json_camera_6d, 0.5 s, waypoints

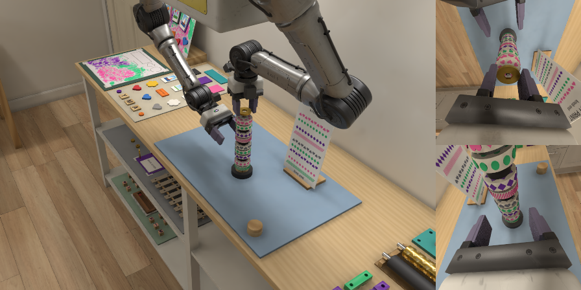R 39 -35 1436, 59 73 -33, -76 38 -53, 72. L 81 -111 1322, 0 81 58, 95 -19 25, 41. Camera 1737, 0 -81 -58
{"right": {"position": [0.039, -0.035, 1.436], "rotation": [0.261, -0.564, -0.783, -0.760, 0.380, -0.527], "gripper": 0.072}, "left": {"position": [0.081, -0.111, 1.322], "rotation": [-0.314, -0.552, 0.772, 0.949, -0.185, 0.254], "gripper": 0.041}}

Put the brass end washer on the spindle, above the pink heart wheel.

{"right": {"position": [0.039, -0.035, 1.436], "rotation": [0.261, -0.564, -0.784, -0.760, 0.380, -0.527], "gripper": 0.072}, "left": {"position": [0.081, -0.099, 1.331], "rotation": [-0.314, -0.552, 0.772, 0.949, -0.185, 0.254], "gripper": 0.056}}
